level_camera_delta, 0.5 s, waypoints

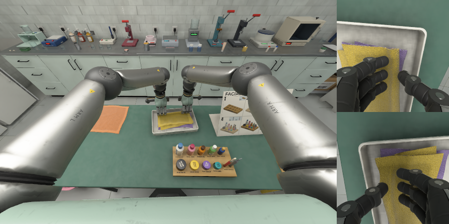R 119 614 532, -1 100 -1, 12 -1 -99, 13, tips 0 -17 145, 23 15 146, 0 15 146, -23 15 146. L -48 611 514, 0 100 -1, -11 1 99, 14, tips 0 17 145, 23 -15 146, 0 -15 146, -23 -15 146. Base. Camera 686, 0 77 64, 100 0 0

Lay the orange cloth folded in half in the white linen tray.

R502483491500500500529t500485500i500515500m500515500r500515500 L500482490500500500529t500515500i500485500m500485500r500486500 B500500500
